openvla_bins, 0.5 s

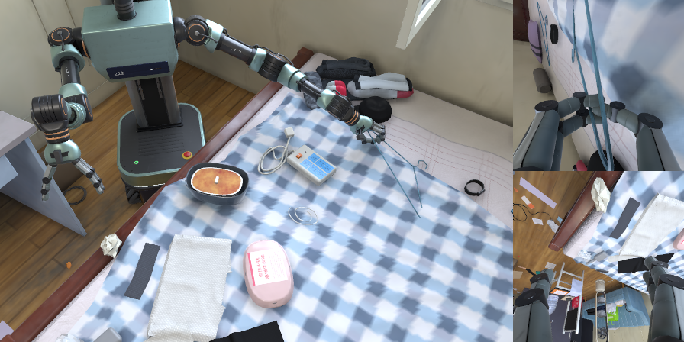R -508 56 1217, 10 92 37, 98 -14 10, 126, tips 0 -75 146, 12 74 147, -12 74 147. L 482 -117 1708, 77 51 39, -61 40 69, 0, tips 0 1 128, 12 -1 129, -12 3 127. Camera 1309, -1 -63 -78

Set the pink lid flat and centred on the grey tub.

128 128 128 128 128 128 255 128 128 128 128 128 128 128 128 128 135 118 136 128 114 109 0 128 128 128 128 128 128 128 128 128
